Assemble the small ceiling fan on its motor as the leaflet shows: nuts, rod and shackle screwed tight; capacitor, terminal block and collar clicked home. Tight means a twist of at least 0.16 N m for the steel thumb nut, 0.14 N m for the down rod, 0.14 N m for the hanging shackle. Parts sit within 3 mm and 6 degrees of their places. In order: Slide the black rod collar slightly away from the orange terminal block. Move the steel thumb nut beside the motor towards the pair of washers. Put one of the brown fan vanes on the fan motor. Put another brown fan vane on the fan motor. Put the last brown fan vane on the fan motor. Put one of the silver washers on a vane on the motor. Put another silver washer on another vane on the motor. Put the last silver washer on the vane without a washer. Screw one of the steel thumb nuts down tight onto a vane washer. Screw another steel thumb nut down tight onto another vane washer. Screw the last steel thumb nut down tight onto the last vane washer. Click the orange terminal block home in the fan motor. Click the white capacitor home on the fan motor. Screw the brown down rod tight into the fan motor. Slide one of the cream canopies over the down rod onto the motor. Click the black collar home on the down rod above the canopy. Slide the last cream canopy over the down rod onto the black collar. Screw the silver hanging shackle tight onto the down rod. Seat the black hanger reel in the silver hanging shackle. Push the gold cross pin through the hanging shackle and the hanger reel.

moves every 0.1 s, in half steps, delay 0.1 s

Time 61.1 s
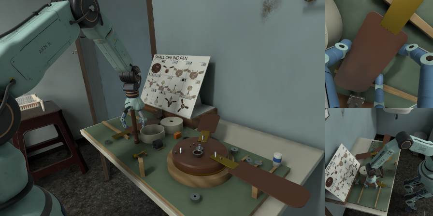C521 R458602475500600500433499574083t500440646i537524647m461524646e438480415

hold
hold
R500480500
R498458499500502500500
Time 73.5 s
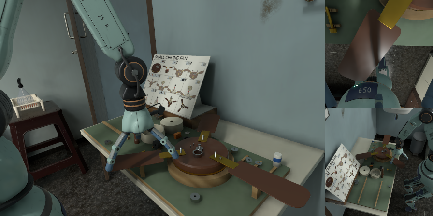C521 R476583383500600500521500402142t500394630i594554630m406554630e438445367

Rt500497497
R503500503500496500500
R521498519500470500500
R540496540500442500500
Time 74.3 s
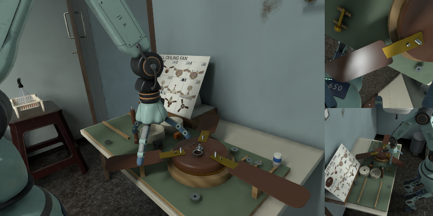C521 R489582397500600500584500445142t500391627i594554630m406554630e444449371

R540496543501412498500
R537496540503414500500
R537496537502414501500
R534496538500414500500
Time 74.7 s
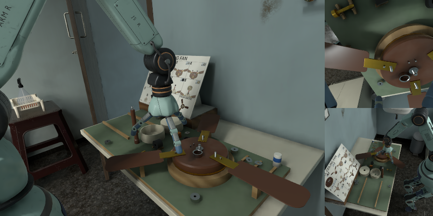C521 R496581404500600500600500500142t500391627i594554630m406554630e448452375

R530498542500414500500
R525500543502414501500
R520502545503414500500
R516502547501412498500
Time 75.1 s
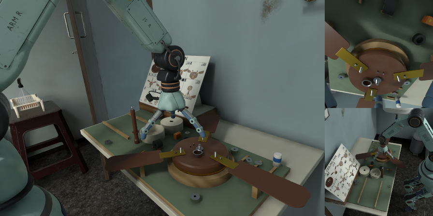C521 R502581415500600500574500567142t500391627i594554630m406554630e451456379

R508504548500414500500
R502506548502414501500
R497508549502414501500
R492510548500414500500
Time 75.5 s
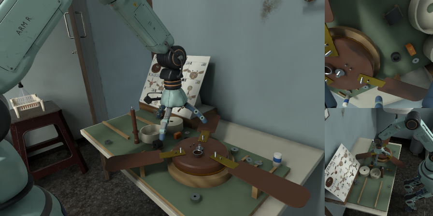C521 R503582424499600500525500597142t500391627i594554630m406554630e453460384

R487512548501414498500
R482512547503414500500
R481512549502414501500
R478514549500412500500
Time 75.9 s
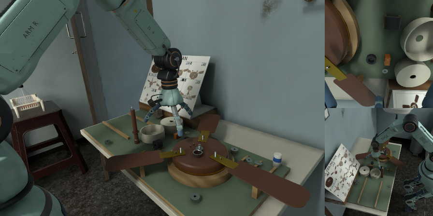C521 R499584435500600500461500592142t500391627i594554630m406554630e453464390

R480514551500412500500
R477514554502412501500
R476516558502414501500
R475518560502416501500
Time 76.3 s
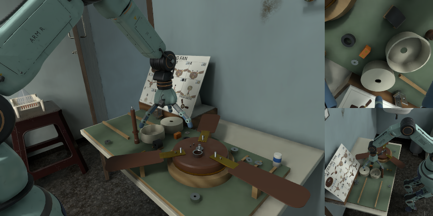C521 R494588446500600500413500549142t500391627i594554630m406554630e452469396

R475516557500424500500
R477514551501440498500
R486508530503466500500
R495502509502488501500
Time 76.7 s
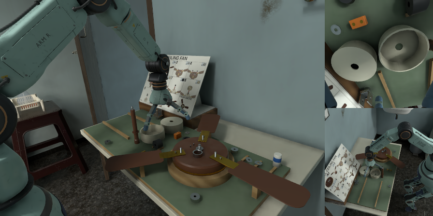C521 R490591457500600500400500507142t500391627i594554630m406554630e450473402

hold
R500500500
hold
R499506502501502511500
R499514502501500524500
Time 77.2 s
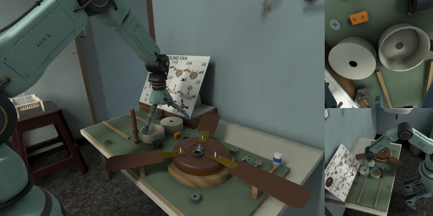C521 R489591457499600500400499506142t500391627i594554630m406554630e451474402

R502518501501500527500
R502522501503500525500
R503530500502500517500
R503534500501500511500
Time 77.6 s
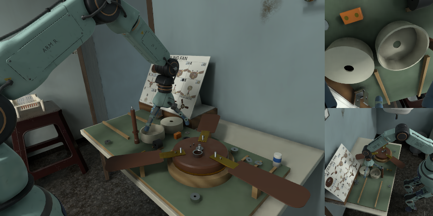C521 R489595457480598501402480506142t500391627i594554630m406554629e458482404

R500522500
R500508500
hold
hold
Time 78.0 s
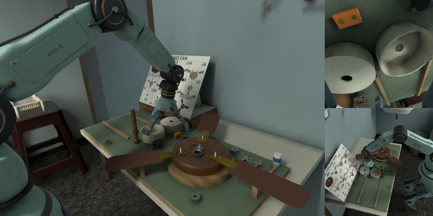C521 R489599457477597501403477506142t500391627i594554630m406554629e459484404

hold
R500502500
R500506500
R500508500
R500506500
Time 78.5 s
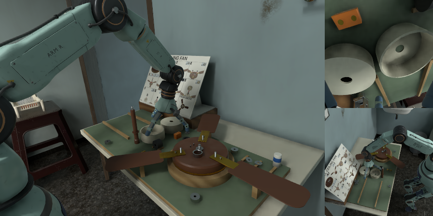C521 R489600457477597501403477506142t500391627i594554630m406554629e459485405

R500506500
hold
R500504500
R500506500
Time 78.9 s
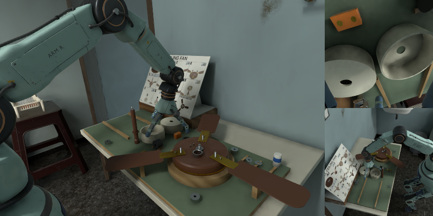C521 R489601457478597501403478506142t500391627i594554630m406554629e459485405

R500500500
hold
hold
hold
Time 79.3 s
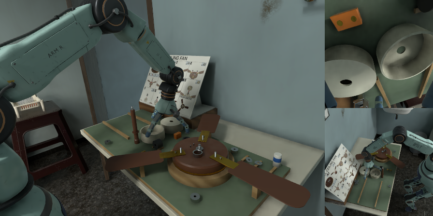C521 R489601457478597501403477506142t500391627i594554630m406554629e459485405

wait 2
Rt500501500
R500502500
hold
R494502498
R488502496
R485502493
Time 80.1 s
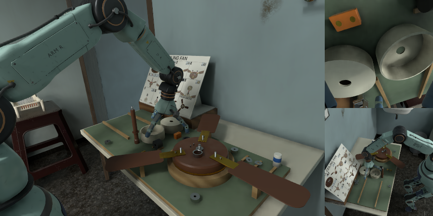C521 R488601456478598501403478506142t500392627i594554630m406554629e459484405

R482502493
R482502493t500499500
R487502494
hold
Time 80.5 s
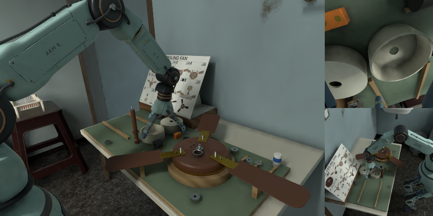C521 R485601455478598501403478506142t500390627i594554630m406554629e457482404

R498500499
R500492500
R500484500500500500500
R498482499501500493500
